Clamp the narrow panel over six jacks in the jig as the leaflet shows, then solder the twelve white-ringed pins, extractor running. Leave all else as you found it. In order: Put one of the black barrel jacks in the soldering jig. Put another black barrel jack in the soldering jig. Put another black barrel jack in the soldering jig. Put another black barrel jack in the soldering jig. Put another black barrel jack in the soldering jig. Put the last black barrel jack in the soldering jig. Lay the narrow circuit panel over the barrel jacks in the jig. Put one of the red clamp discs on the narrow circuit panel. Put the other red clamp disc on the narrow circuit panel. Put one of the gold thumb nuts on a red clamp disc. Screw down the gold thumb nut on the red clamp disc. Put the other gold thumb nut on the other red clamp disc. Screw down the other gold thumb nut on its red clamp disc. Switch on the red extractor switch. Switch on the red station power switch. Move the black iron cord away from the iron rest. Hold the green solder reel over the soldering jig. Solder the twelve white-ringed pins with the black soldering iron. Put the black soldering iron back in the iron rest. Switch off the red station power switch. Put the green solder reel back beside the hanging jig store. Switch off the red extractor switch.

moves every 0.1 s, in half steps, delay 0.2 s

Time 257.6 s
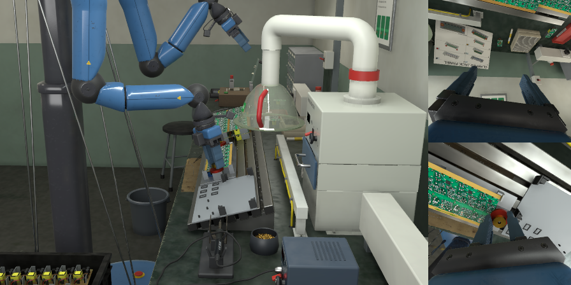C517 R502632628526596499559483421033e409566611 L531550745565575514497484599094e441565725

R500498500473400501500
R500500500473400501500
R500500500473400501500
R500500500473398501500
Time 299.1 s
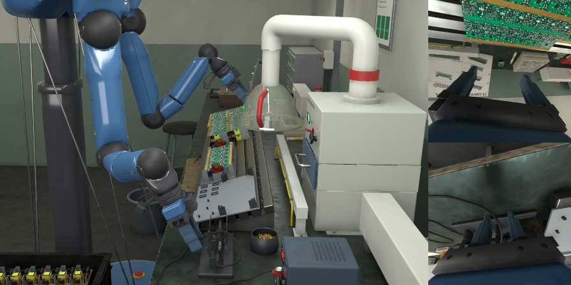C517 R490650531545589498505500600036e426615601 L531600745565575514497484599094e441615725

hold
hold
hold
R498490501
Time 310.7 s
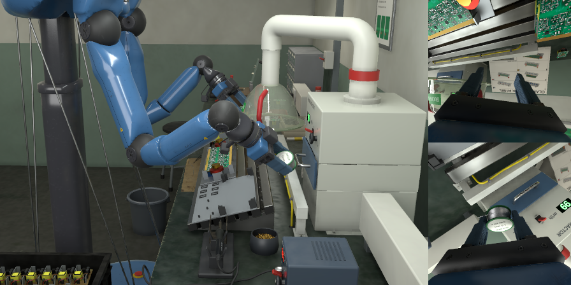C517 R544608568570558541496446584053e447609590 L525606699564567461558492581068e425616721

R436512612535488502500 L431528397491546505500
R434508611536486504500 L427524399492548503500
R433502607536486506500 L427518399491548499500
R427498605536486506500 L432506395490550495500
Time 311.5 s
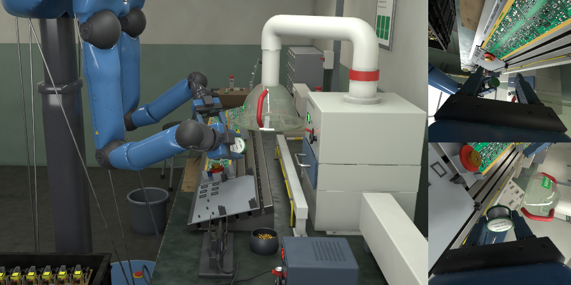C517 R514609615555532577489411545053e420616613 L499611653524558422597492524068e419616723

R445482560524488506500 L496458436490526478500
R462486541517492505500 L499470456493516486500
R477492523511496502500 L501480474495510491500
R489496510 L500490489
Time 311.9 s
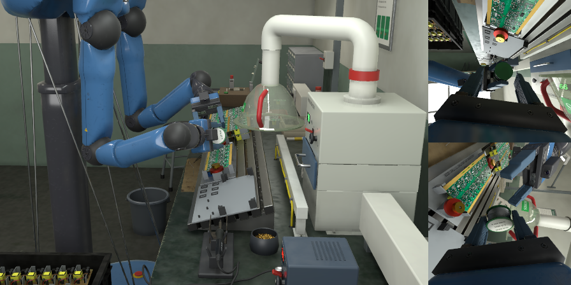C517 R501606628547521586491405528053e410616620 L497603638515549414597477504068e427616719

R497498503502498499500
hold
R500498500
hold
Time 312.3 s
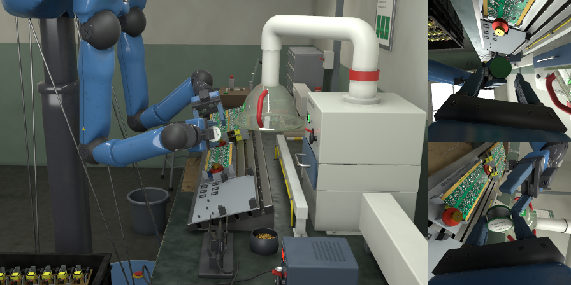C517 R500606630546519587491404526053e408615621 L497601637514548413597475503068e429616718

hold
hold
L502504489
L506510475
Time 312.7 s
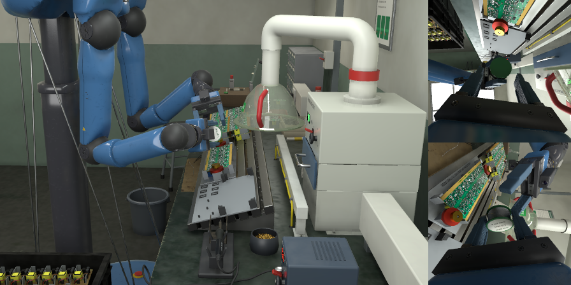C517 R500606630546519587491404526053e408615621 L497601637514548413597475503068e429616718

L506516464
L507520459
L505516466
L503510480
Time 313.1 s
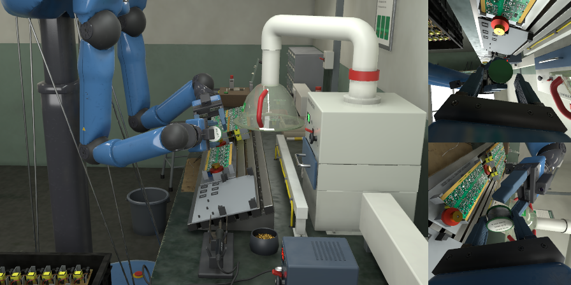C517 R500606630546519587491404526053e408615621 L499605630514548413597475502068e431616717

L501506491
hold
hold
hold
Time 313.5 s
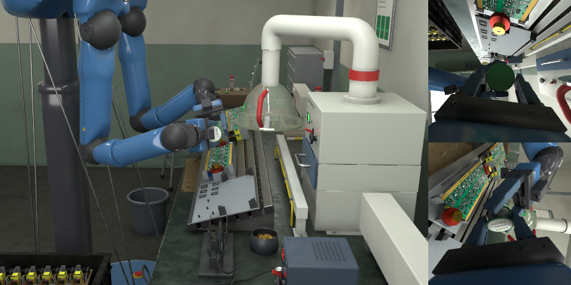C517 R500606630546519587491404526053e408615621 L499606627514548413597475502068e431616716

hold
L500500500502500499462
hold
hold
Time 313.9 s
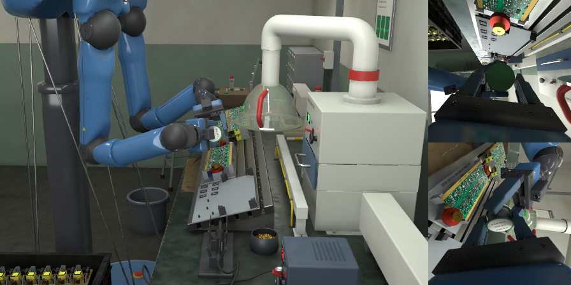C517 R500606630546519587491404526053e408615621 L499607627514548413597475502068e431616716

hold
L498498501
hold
hold
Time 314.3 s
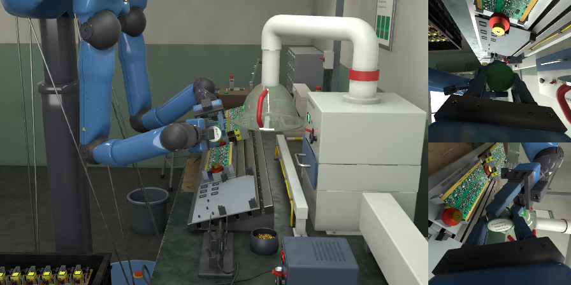C517 R500606630546519587491404526053e408615621 L499606627515548414597475502052e432616716

hold
hold
hold
R500500500500500500511
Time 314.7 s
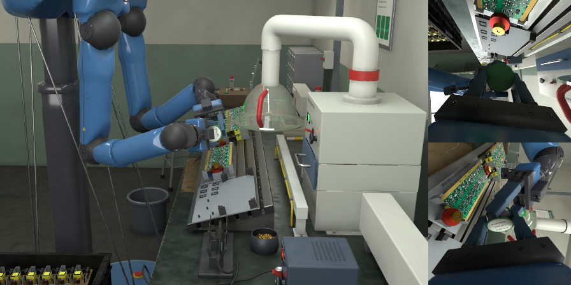C517 R500605630546519587491404526053e408615621 L499606627515548414597475502052e432616716

hold
hold
hold
hold
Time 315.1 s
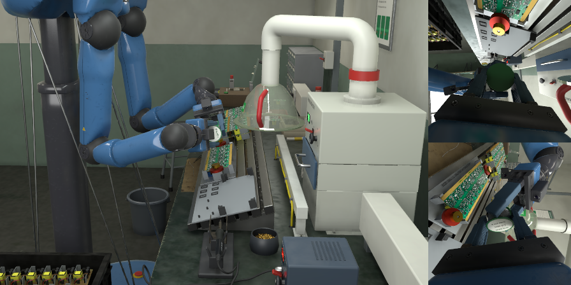C517 R500606630546519587491404526064e409615621 L499607627514548414597475502052e431616716

hold
hold
hold
R496498495
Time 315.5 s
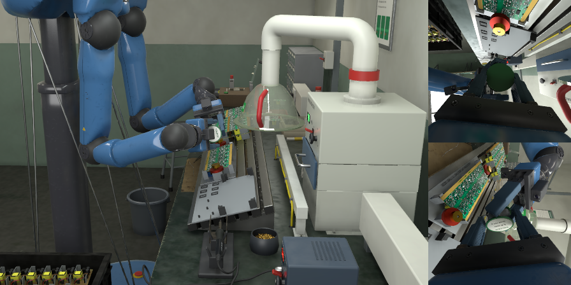C517 R500606630546519587491404526064e409615621 L499607627514548414597475502052e431616716

R490496484
R483492470
R475490456
R476490458
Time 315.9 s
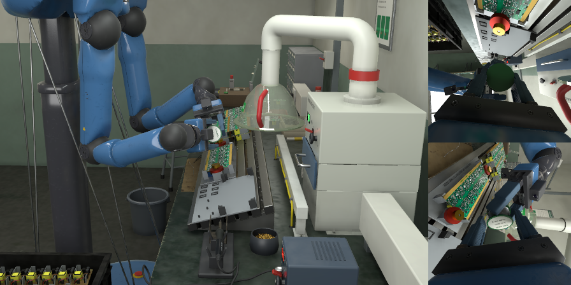C517 R498605626546519587491404526064e409616621 L499606627514548414597475502052e432616716

R485492469
R492496484500500500500
R496498495
hold
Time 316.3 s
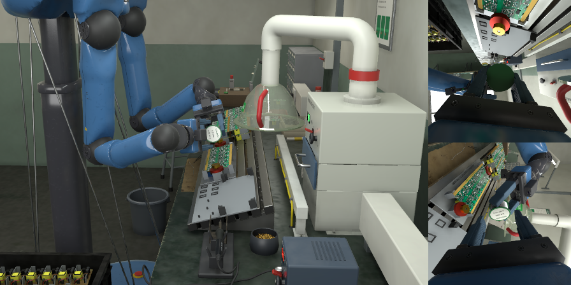C517 R494603619546519587491404526064e412616621 L499606627514548414597475502052e432616716

hold
hold
R508504487500502500464
R519508470499506503500
R535516443498512507500
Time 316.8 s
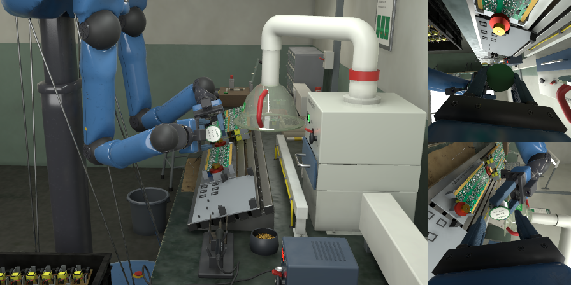C517 R495604618546519587491404526064e413616620 L499606627514548414597475502052e432616716

R548524421497518510500
R553526404497520510500
R553524394495522510500
R550522391495522510500
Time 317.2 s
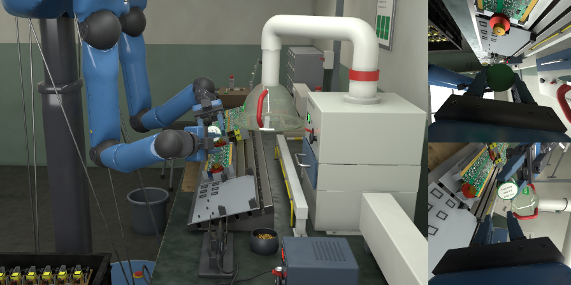C517 R504608602555523580500404528028e421616612 L499606627514548414597475502052e431616716

R546520387495522510500
R539516384496522512500
R532514382496522512500
R525514380498520513500
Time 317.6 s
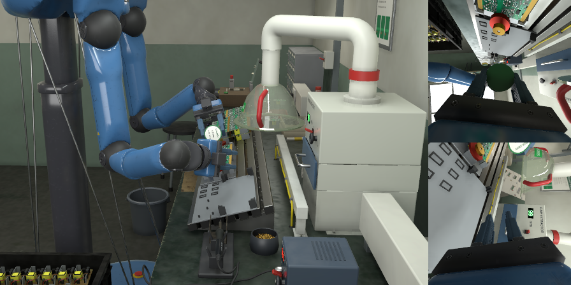C517 R516613574565531569514405529028e431614598 L499606627514548414597475502052e431616716

R518516381499520515500
R508520380500520517500
R496524382503518520500
R479534389509516524500
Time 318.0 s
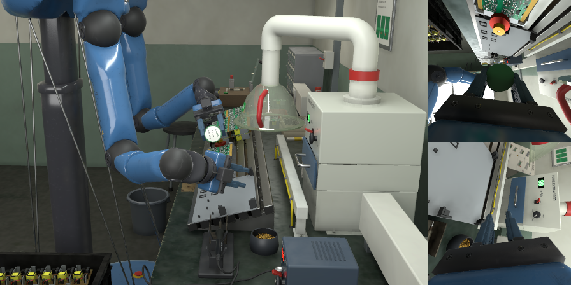C517 R519616551570538560527407527028e438609583 L499607627514548414597475502052e431616716

R465544398514516527500
R448554415520514531500
R435558432522510532500
R436554453524506530500
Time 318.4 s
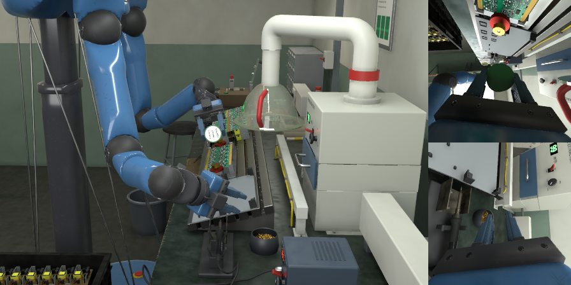C517 R512626529568545558547413513028e440602568 L499607627514548414597475502052e431616716

R446544473520504525500
R461530486514502516500
R474516492508502510500
R488506496
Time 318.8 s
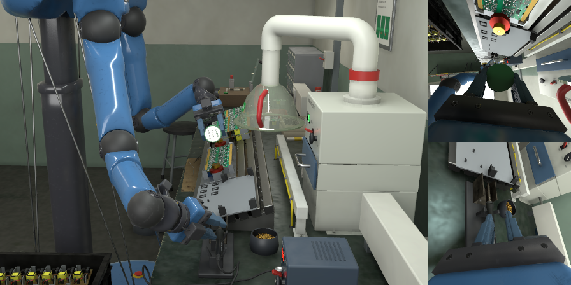C517 R500636521562547563562422498028e438596559 L499607627514548414597475502052e431616716

R497500499501500502500
hold
hold
hold
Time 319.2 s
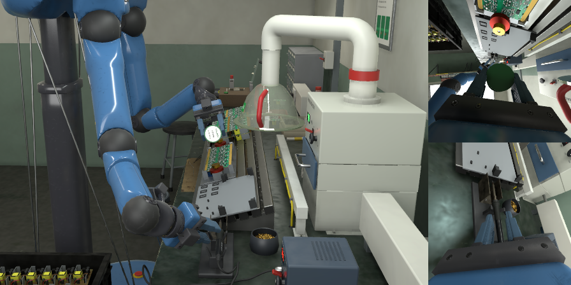C517 R499636521561548563564423497028e438595558 L499607627514548414597475502052e432616716

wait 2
R503510503
R510520505
R517526507
R522526509
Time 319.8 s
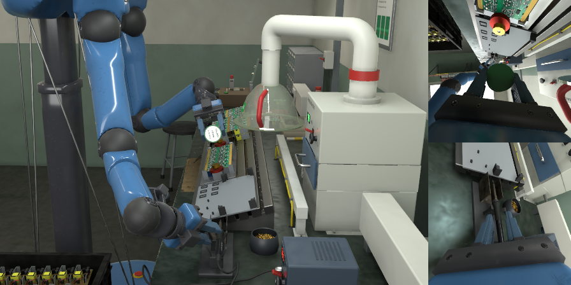C517 R500639521561548563564423497028e439595558 L499606627514548414597475502052e432616716

R520520510
R513512508
R506506504500500500500
hold
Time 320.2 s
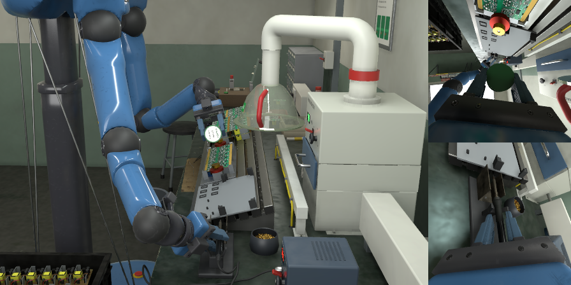C517 R504643523561548563564423497028e441594558 L499607627514548414597475502052e432616716

R500498500
hold
hold
hold
R500498500500500500472
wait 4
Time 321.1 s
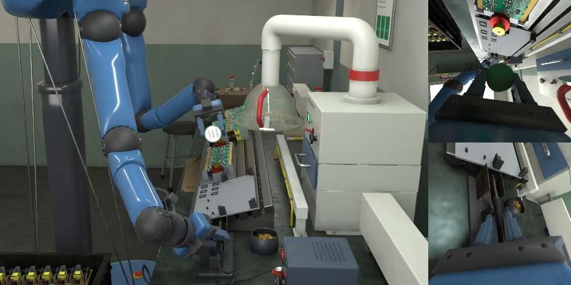C517 R504643523561548563564423497028e441594558 L499606627514548414597475502052e432616716

hold
hold
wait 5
R500496500 L500496500
R500488500e500488500 L500486500e498488501
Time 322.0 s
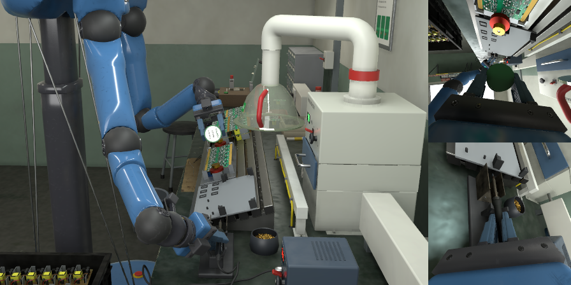C517 R504643523561548563564423497015e441594558 L499607627514548414597475502052e432616716

R498476501e500474500 L500474500e496474501
R498464501e500462500 L499462503e497462503
R498454501e500460500 L499454503e498458501
R500444500e499460503 L498444501e504458499
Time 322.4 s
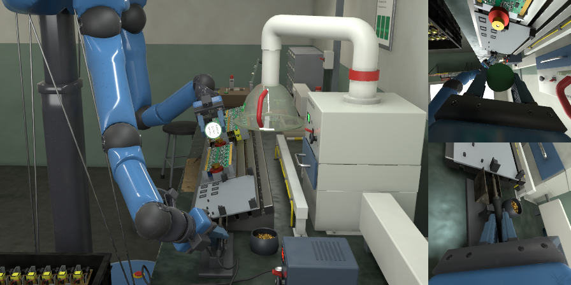C517 R504639523561548563564423497015e441589558 L499601627515548414597475502052e432611716

R500450500e499462503 L500448500e502458499
R500454500e501460502 L500454500e500460500
R500460500e500460500 L500458500e498460501
R498460501e500460500 L500458500e498460501
